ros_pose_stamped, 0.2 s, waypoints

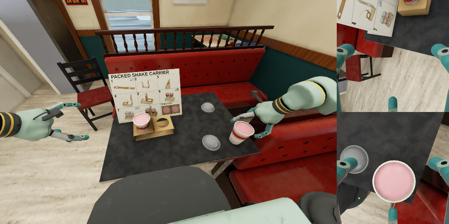R 379 -441 153, 34 11 -94, -17 -97 -18, 124, tips 0 -70 147, 61 35 146, -60 35 146. L 429 298 232, 59 -27 -77, -69 -66 -30, 132, tips 0 74 146, 64 -37 147, -64 -37 147. Base. Camera 103 -14 566, 70 -12 -71, -17 -99 0
right_pose: {position: {x: 0.3787, y: -0.4407, z: 0.1535}, orientation: {x: -0.979, y: 0.099, z: -0.164, w: 0.075}}
right_gripper: {position: 0.1236}
right_thumb: {thumb_x: 0.0000, thumb_y: -0.0697, thumb_z: 0.1465}
right_index: {index_x: 0.0606, index_y: 0.0347, index_z: 0.1465}
right_middle: {middle_x: -0.0604, middle_y: 0.0351, middle_z: 0.1464}
left_pose: {position: {x: 0.4289, y: 0.2976, z: 0.2324}, orientation: {x: -0.844, y: 0.413, z: -0.343, w: 0.009}}
left_gripper: {position: 0.1323}
left_thumb: {thumb_x: 0.0000, thumb_y: 0.0743, thumb_z: 0.1463}
left_index: {index_x: 0.0641, index_y: -0.0371, index_z: 0.1467}
left_middle: {middle_x: -0.0641, middle_y: -0.0372, middle_z: 0.1470}
base: {forward: 0.0000, left: 0.0000, turn_left: 0.000}

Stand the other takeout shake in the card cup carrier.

right_pose: {position: {x: 0.3787, y: -0.4407, z: 0.1085}, orientation: {x: -0.978, y: 0.099, z: -0.165, w: 0.076}}
right_gripper: {position: 0.1142}
right_thumb: {thumb_x: 0.0000, thumb_y: -0.0660, thumb_z: 0.1465}
right_index: {index_x: 0.0556, index_y: 0.0327, index_z: 0.1465}
right_middle: {middle_x: -0.0554, middle_y: 0.0321, middle_z: 0.1464}
left_pose: {position: {x: 0.4289, y: 0.2975, z: 0.2312}, orientation: {x: -0.844, y: 0.416, z: -0.340, w: 0.009}}
left_gripper: {position: 0.1318}
left_thumb: {thumb_x: 0.0000, thumb_y: 0.0742, thumb_z: 0.1464}
left_index: {index_x: 0.0636, index_y: -0.0366, index_z: 0.1467}
left_middle: {middle_x: -0.0645, middle_y: -0.0373, middle_z: 0.1470}
base: {forward: -0.0002, left: 0.0001, turn_left: 0.000}
